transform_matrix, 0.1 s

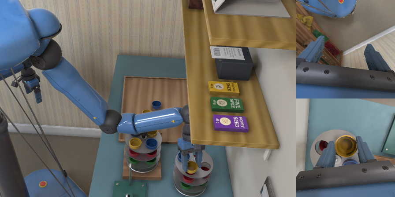R 365 -707 1025, -14 -31 -94, -91 41 0, 49. L 181 207 906, 1 0 -100, 0 100 0, 94. Base. Camera -373 -1149 2085, 55 52 -65, 71 -70 5
right matrix: -0.388 -0.911 -0.142 0.365 -0.856 0.413 -0.312 -0.707 0.342 0.001 -0.940 1.025; gripper: 0.049
left matrix: -1.000 0.001 0.007 0.181 0.001 1.000 -0.001 0.207 -0.007 -0.001 -1.000 0.906; gripper: 0.094
base: 0.000 0.000 0.000

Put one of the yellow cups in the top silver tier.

right matrix: -0.388 -0.911 -0.142 0.366 -0.856 0.413 -0.311 -0.706 0.342 0.001 -0.940 1.013; gripper: 0.043
